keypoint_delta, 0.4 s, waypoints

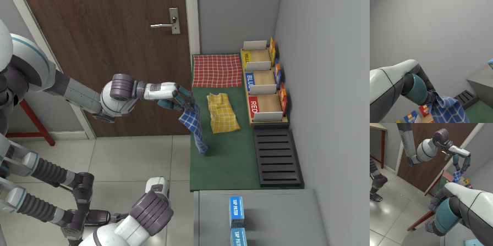R -153 935 414, 0 100 0, 4 0 100, 36, tips 21 30 153, 30 86 154, 6 86 155. L -52 850 745, 71 70 -9, -70 71 9, 0, tips 17 -45 154, 26 -61 154, 6 -60 154. Base. Camera 1125, -6 78 62, 100 8 0

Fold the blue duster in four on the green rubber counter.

R500500500500500495500500504t500500500i500500500 L445533465515487497512484498t507471489i503516493m501507496 B500500500
